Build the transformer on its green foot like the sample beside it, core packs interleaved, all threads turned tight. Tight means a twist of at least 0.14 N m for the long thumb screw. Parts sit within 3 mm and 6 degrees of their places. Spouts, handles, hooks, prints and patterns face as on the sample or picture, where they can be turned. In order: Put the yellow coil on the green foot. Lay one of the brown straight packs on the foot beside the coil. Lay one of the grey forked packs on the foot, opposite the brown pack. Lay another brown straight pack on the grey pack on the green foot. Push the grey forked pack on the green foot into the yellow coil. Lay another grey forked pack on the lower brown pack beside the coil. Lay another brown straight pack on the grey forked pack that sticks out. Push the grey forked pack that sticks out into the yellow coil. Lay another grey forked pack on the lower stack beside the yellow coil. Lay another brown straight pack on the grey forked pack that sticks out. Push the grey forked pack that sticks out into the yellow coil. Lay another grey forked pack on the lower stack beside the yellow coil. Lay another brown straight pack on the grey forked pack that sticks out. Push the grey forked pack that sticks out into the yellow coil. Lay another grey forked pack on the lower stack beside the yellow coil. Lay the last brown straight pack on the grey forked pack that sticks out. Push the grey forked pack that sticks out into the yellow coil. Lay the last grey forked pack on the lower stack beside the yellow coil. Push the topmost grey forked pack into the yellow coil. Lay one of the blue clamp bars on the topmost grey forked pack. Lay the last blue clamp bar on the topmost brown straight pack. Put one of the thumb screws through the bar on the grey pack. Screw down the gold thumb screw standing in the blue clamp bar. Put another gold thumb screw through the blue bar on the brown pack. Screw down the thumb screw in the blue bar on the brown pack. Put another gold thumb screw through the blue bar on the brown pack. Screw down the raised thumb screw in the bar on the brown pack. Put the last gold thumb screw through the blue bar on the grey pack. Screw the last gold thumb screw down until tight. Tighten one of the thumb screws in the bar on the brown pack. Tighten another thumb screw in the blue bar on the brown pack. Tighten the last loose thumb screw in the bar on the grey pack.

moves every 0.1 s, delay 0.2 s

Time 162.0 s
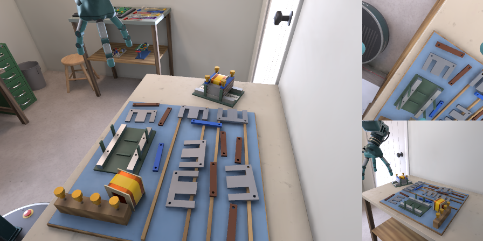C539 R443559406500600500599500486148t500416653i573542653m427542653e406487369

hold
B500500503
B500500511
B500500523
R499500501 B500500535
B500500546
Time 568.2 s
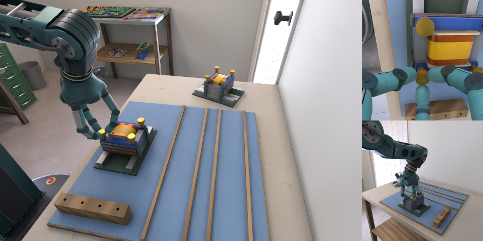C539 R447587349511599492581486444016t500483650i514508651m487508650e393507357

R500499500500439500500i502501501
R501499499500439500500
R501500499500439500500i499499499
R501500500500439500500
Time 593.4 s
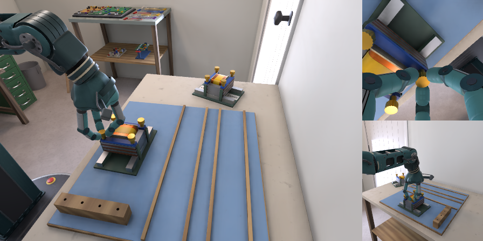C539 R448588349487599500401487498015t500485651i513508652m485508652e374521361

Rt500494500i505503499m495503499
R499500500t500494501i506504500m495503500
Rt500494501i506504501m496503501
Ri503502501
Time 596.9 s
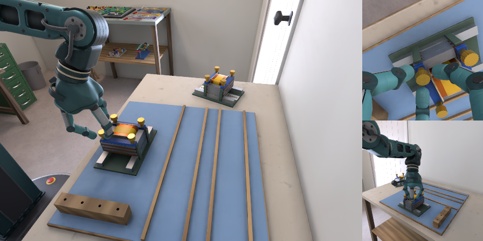C539 R448587349512599507586486549027t500479653i519511653m481511653e394507361

R501500500500438500500
R500500500500438500500
R500500500499437500500
R500500500499437500500
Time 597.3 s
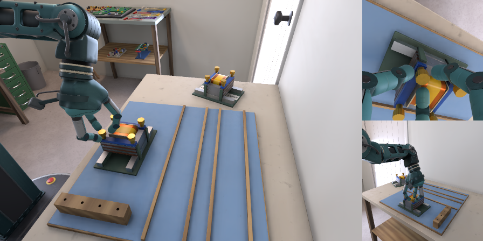C539 R448587349502599514515485598026t500479652i519511652m481511653e386514364

R500501501500438500500t500502500i498499500m502499500
R501502501500439500500t500505500i496497500m505497500
R501502500500441499500
R500502499500459499500t500501499i498499499m502499499
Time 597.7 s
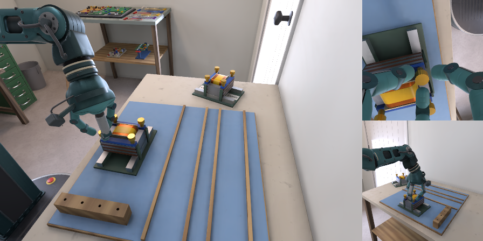C539 R448587350490599510434485573024t500480652i518510653m482510653e378520364

R500500499500482499500t500508496i490494494m510494494
Rt500512494i484491491m515491491
Rt500515493i481489489m519489489
Rt500515493i480489489m520489488
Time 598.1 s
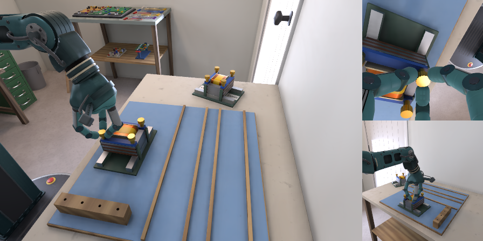C539 R448588349487599505407486535014t500485651i513508651m487508651e374521363

Ri481489488
hold
R499499500t500513493i482490489m518490489
Rt500513494i483491490m517490490
Rt500512494m516491490
Ri484491491
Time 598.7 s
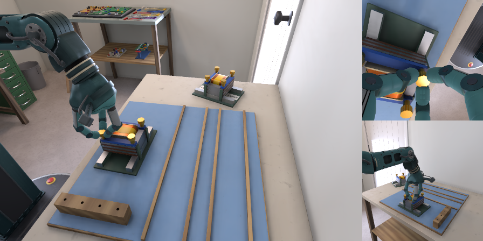C539 R448588349487599505407487535012t500486651i513507651m487507651e374522363

Ri485492491m516491491
R499499500500509501500t500517491i479488486m521488486
R499499500500530501500t500523486i472484478m529483478
R498499499500549500500t500525485i470483476m530482476
R498499500500558500500t500524485
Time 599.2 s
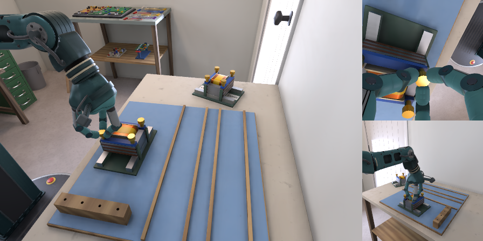C539 R448588349487599506411486543012t500486651i512507651m487507651e374521363

R498499499500560500500
R498499500500560500500
R499499500500560501500
R499499501500560501500i472484478m531482474
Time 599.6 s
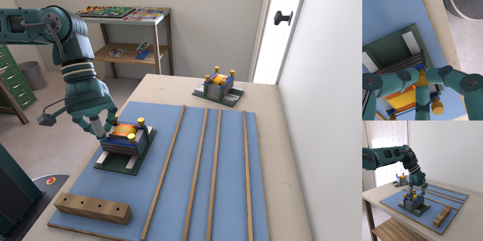C539 R447588349496599514469486594011t500486651i511506651m487507652e378519364

R500499501500560501500
R501499501500560501500
R502499501500560500500i474486480
R502499501500560500500
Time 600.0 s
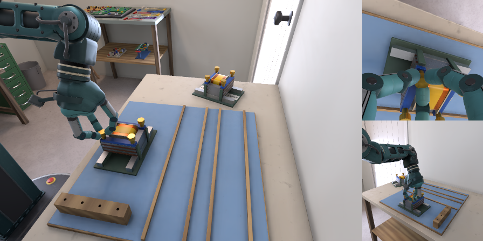C539 R447588349507599512549486586011t500487650i510506650m485508652e386514364

R502499500500561500500t500521487i473486480
R502499499501561500500i473486480
R502499499501560500500i473486480m533480473
R503499499501560500500i472486479m535479471
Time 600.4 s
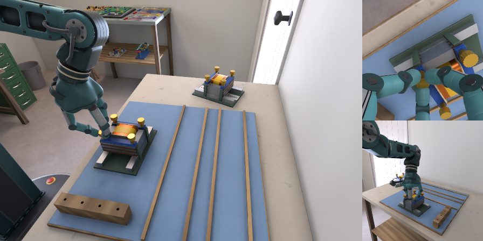C539 R447588350514599502597486522010t500489650i510506650m485509652e394507361

R502499498501561500500t499520488i472487479m534480473
R503499498500561499500t499518489i471486479
R502499497500561499500t499518488i471487478m534480472
R503499496500561499500t499516490i470487478
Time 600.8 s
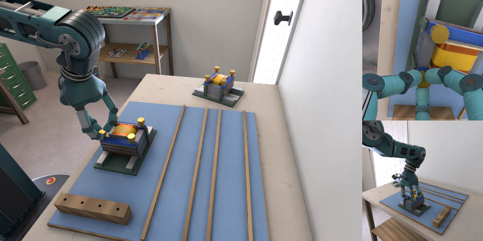C539 R447588351511599492581487443010t500491649i511507651m485509652e395506358

R503499493500562499500t499513492i470487478
R502500491500562499500t500511493i471484477m535480473
R501501490500561499500m534480473
R498501489500562499500
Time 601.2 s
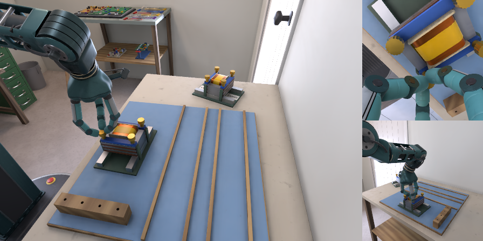C539 R448588352501599486513486402004t500500644i511506651m484509653e388512357

R497501489499561500500
R496501490499561500500t500505496m532481474
R496501493499557500500t500507496i471483477m530483476
R495500496500550499500m528484478
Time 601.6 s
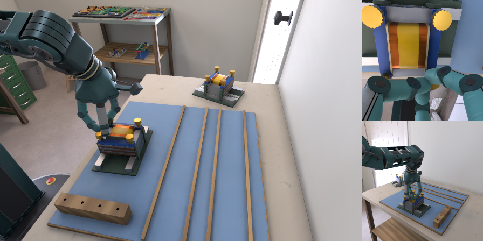C539 R449588351490599490435486426000t500502643i510506650m490506650e380518358

R493501498500541500500t500509495
R492501499500533500500t500486509i504502503m496502503
R491502501499524501500t500490508i500500502m500500502
R490502502499513502500i500500502m501500502
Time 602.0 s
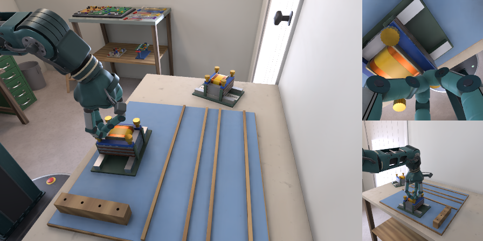C539 R450587349487599498403487482000t500500644i508505650m492505650e375521360

R489503503500504502500t500495505i499499502m503498501
R489503504t500501501i499499502m504498500
Rt500503500i498499501m505497499
Rt500501499i500500499m503498498
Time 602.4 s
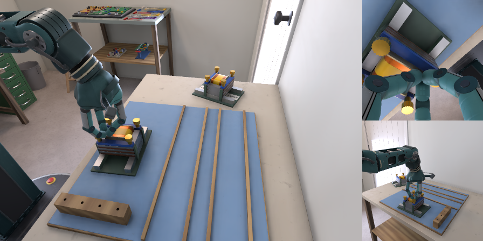C539 R451587348487599499401487498001t500491652i507504651m491505653e375521361

R498498502500500500500t500504498i497498498m507496497
hold
Rt500504498
R497500501m506497497
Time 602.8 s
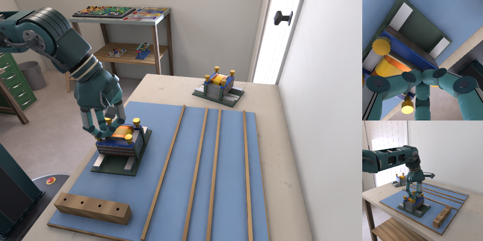C539 R451587348488599499401488497000t500492652i507504652m493504653e375521361

hold
R496501501
R492503502500501501500
R488506504501501502500
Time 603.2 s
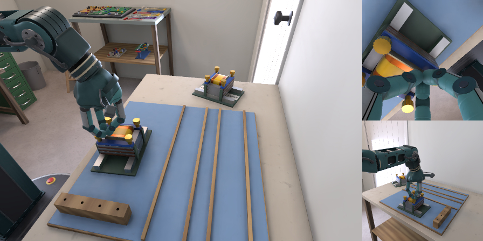C539 R451586348488599499401488497000t500492652i507504652m493504654e375521361

R487506505501500503500
hold
Rm505497497
hold
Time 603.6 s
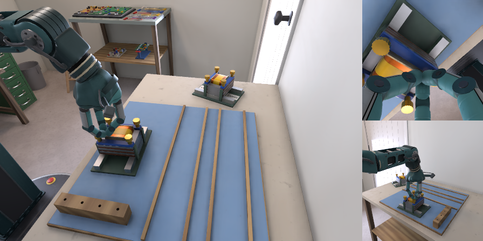C539 R450586348488599499401488498000t500492652i506503652m493504654e374521361

R488505505
R488501505
R488496505t500503498i498499499m505497497
R489491505t500498499i502501499m500500498
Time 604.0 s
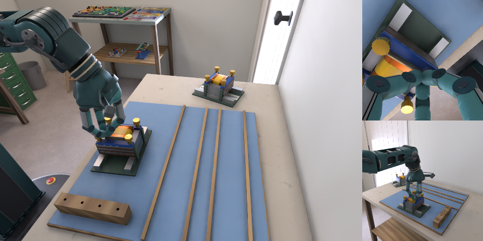C539 R450586348488599499401488498000t500492652i506503652m493504653e374521361

R493486504t500489500i509505500m491505499
R496489502t500484501i515509501m486508500
Rm486508500
Rt500493500
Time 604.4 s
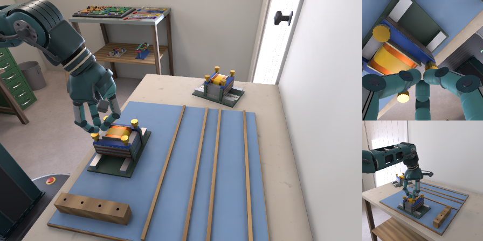C539 R447583350486599500401486498009t500486652i511506652m490506652e373522362

Ri503502500m496502500
R501500499
hold
R499498500500496500500
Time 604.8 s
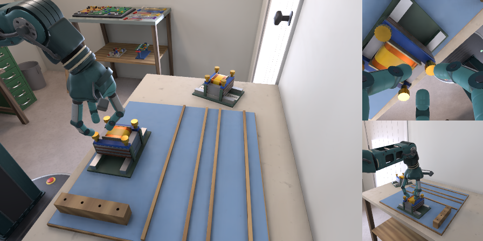C539 R447583350486599500401486498032t500476652i522512653m479512652e373522362

R499496500500488500500
R499495498500477500500
R498494498500466500500
R496495497500459500500
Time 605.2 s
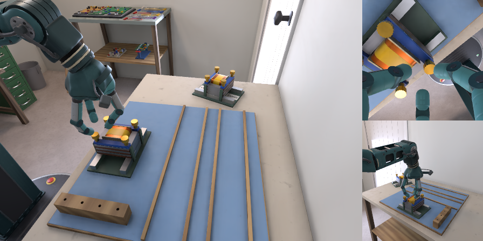C539 R447581349486599498402486487033t500476652i522512653m478512652e373522361

R495496497500456500500
R495498498501455500500
R496501498501456500500
R498506497500463500500
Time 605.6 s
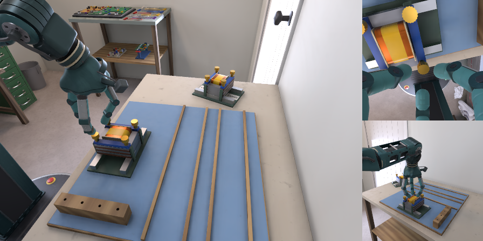C539 R445580348489599490425486435033t500476652i522512653m478512652e374521359

R498511498500474500500
R499510499500485500500
R500505499500493500500
hold
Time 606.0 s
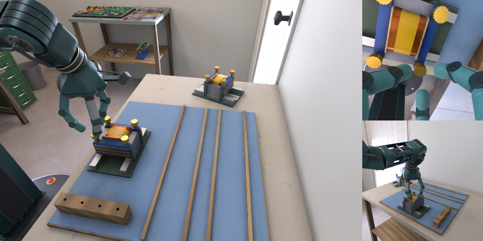C539 R444582347495599487463486408033t500476652i522512653m478512652e377519357

R500500500
hold
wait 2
R500501500
hold
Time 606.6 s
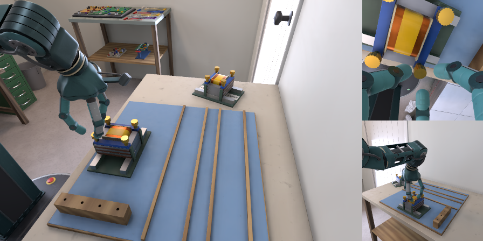C539 R444583347495599487466486407033t500476652i522512653m478512652e378519357

hold
hold
R499503500i498499499m501500500
R498507500t500506498i490494496m509495496
R498509500t500501500i498499500m502499500
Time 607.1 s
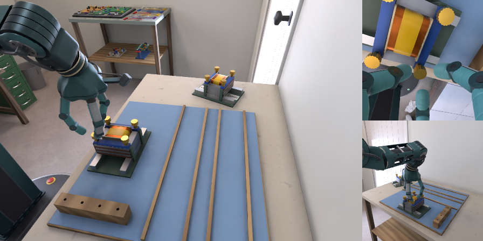C539 R444583347495599487466486407033t500476652i522512653m478512652e378519357

R499508500t500503499i496498498m504498498
R500506500t500510496i488493494m512493494
R501505500t500502501i498499501m502499501
Rt500500502
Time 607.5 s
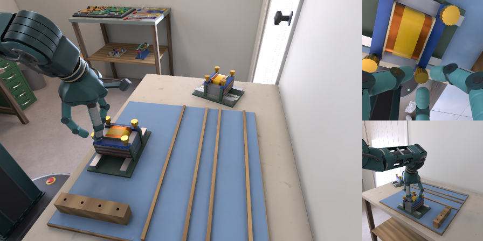C539 R444587347495599487466486407023t500479651i516509651m483510651e378519357

R500502501t500501500i498499500m502499500
Rt500512493i484491490m516491490
Rt500524487i472484479m528484480
Rt500523487i471483477m529483478
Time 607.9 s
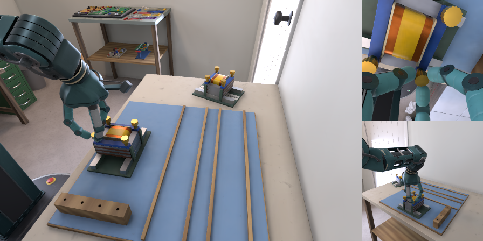C539 R444588347495599487466486407016t500483651i513508651m486508651e378519357

Rm528484479
Rt500521488
hold
Rt500511495i484491491m515491491
Rt500500499i499500500m501500500
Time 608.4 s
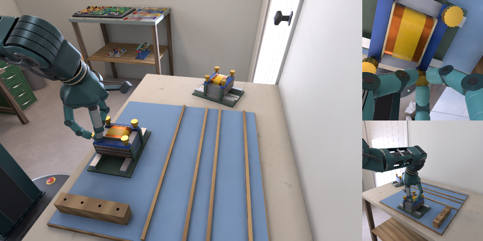C539 R444588347495599487466486407011t500485650i512507650m488507650e378519357

Rt500499500i501500500m499500500
Rt500499500i501501500m499501500
Rt500499500i501501499m499501499
Rt500498499i502501499m499501499
Rt500497499m498501499
Rt500499500
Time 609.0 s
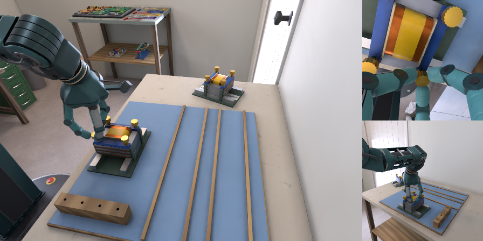C539 R444588347495599487466486407017t500483650i514508651m486508651e378519357

hold
Rt500498501i503502501m497502501
Rt500496502i504502502m496502502
Rt500496502i504502502m496502502
Rt500497502
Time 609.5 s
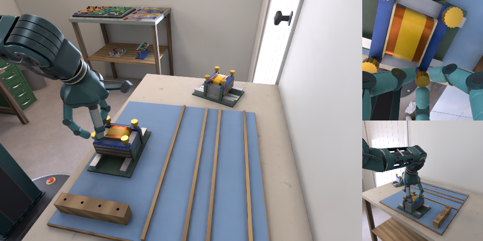C539 R444588348495599487466486407021t500481650i516509650m484510650e378519357

Rt500498501i502501501m498501501
hold
R500500499501498500500
R500499499503493499500
R500499499505487499500t500501500i499499500m501500500
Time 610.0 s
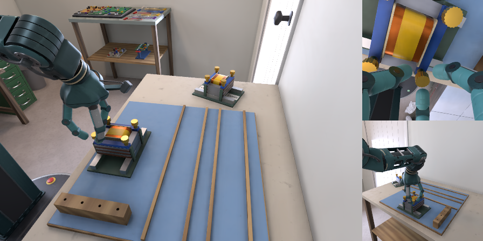C539 R444588347495599487466486407030t500476652i520512652m479512652e378519357

R500500499508482498500t500506498i492496497m507496497
R500501499508481499500t500502500i498499500m501499500
R499501499507482499500t500504499i495497498m505497498
R500501499505487500500t500508497i490494495m510494496
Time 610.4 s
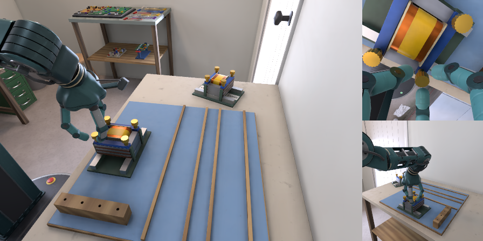C539 R444588347499600495485495401024t500479652i517510651m482510651e380517354

Rt500503501i498499501m502499501
Rt500502501i500500502m500500502
Rt500503498i496497498m504498498
Rt500512493i484491490m516491490
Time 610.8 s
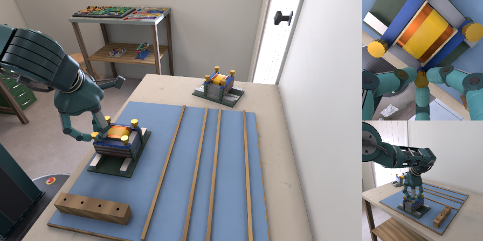C539 R444588347500600501500501400016t500483652i513508651m486508651e384513351

Rt500518489i477487483m523487484
hold
Ri479488485m520488486
Rt500516491
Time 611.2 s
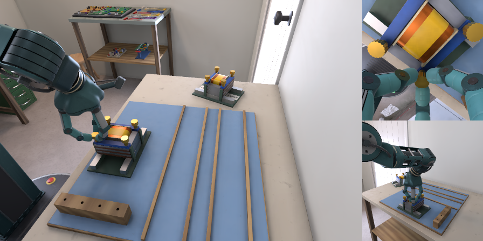C539 R444589347500600500500500400012t500485650i512507650m488507650e384513351

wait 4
R500498500
hold
hold
R500498500500515500500
R500498500499532500500
R500499500499545500500
R500499501500551499500
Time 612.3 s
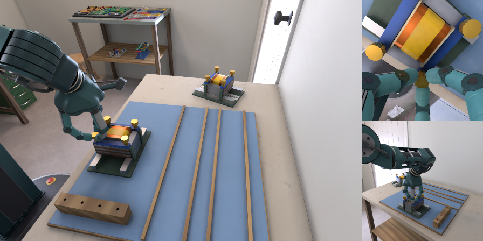C539 R444589347499600500486500401011t500485650i512507650m488507650e383514351

R500499501500555499500
R500499501500556500500i481488487
R501499501500553500500
R501499502500548499500
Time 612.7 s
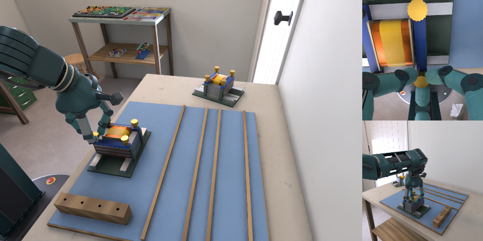C539 R444588347499600500424500435011t500484650i511506649m488507650e370522356

R501499502499539499500i482488487m520487486
R501499502499529500500
R502499502500517500500
R502500501i481488487m520487486
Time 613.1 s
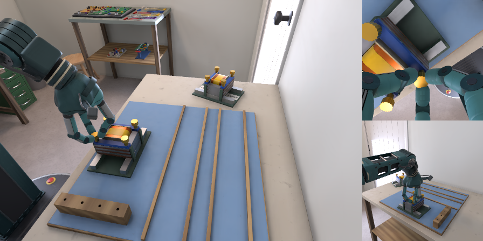C539 R444588347500600500401500486011t500485650i511506650m488507650e363526361

Ri480487485m519487486
Ri480487485m520487486
Rt500512494i484490490m515490490
Rt500504498i494496497m505496497
Rt500499500i500500501m499500500
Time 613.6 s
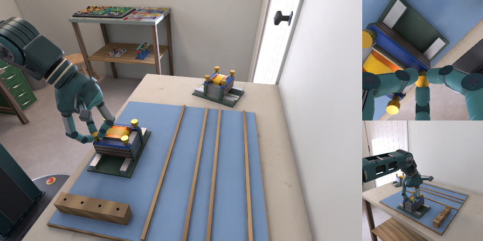C539 R444588347500600501400500500012t500485650i512507650m488507650e362526362

R501500500t500499500i501500500
Rt500498500i501501500m499501500
Rt500497500i501501499m499501499
Ri501501499m498501499
Ri501501499
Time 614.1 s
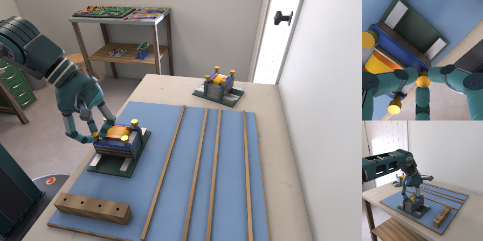C539 R444588347501600501400501501017t500483650i515509651m485509651e362526362

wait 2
Rt500498501i503502501m498501501
Rt500496502i504502502m497502502
Rt500496502i504502502m496502502
Rt500496502m497502502
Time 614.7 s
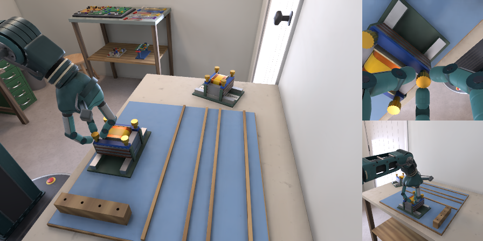C539 R444588347500600500400500500022t500481651i517510650m483510650e362526362

Rt500498501i502501501
R499501500
Rt500498500
hold
hold
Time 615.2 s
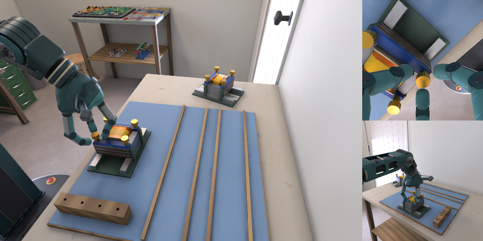C539 R444588347500600500400500500030t500477652i521512652m479512652e362526362

hold
R500501500500499500500
R500501500499494500500
R500501500499486501500t500501500i498499500m502499500
R499500500500470501500t500502499i496498498m504498498
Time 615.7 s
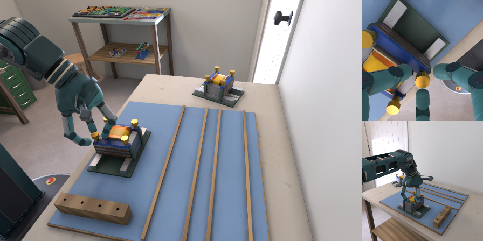C539 R444588347501600500400501499031t500476652i521512652m479512652e362526362

R500500499500456501500t500509496i487493494m512493494
R501501499500448500500t500518492i477487487m523487487
R502501499501449500500t500526486i470482478m530483478
R501500500501467500500t500523486i472484477m527484478
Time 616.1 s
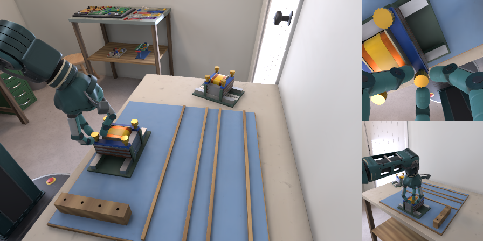C539 R443588347499600499411499454016t500481650i514508649m486508649e364525360

R501500500500487500500
Rm526485479
R501499500500499500500
hold
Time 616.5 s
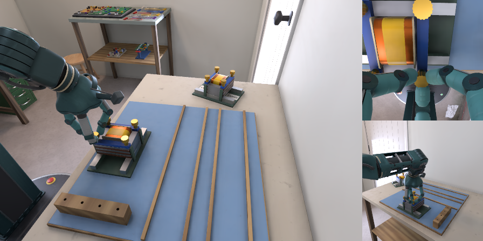C539 R443589347500600500435500424011t500484649i512507648m489506648e371522356

R502499501
R502499501500501500500
R501500501500511500500
R501500501499522500500
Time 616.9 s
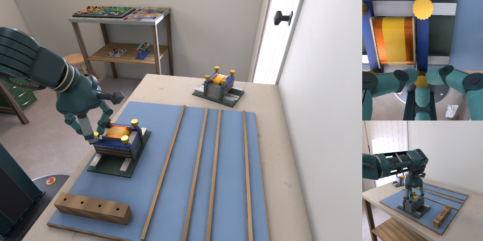C539 R443589347499600500435500424011t500484649i512507648m489506648e371522356

R501500501499529500500
R501500500499533499500
R501500500500535499500
R502500500500535499500
